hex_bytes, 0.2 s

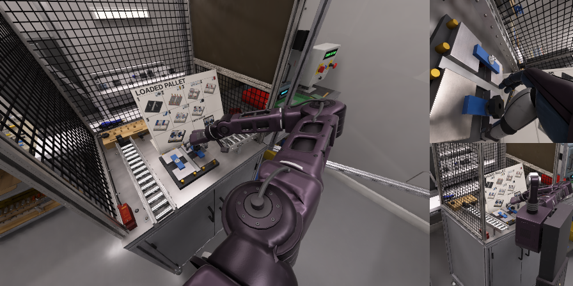R -82 448 450, -18 90 39, -98 -12 -16, 70, tips 12 -2 105, 20 80 106, 5 81 106, -8 34 54, -18 33 48. Base. Head -60 43. Camera 516, 0 68 73, 100 0 0

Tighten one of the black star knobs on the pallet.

80080C7FF805849807213800800800800800800800800800800800800800800800800800800800800
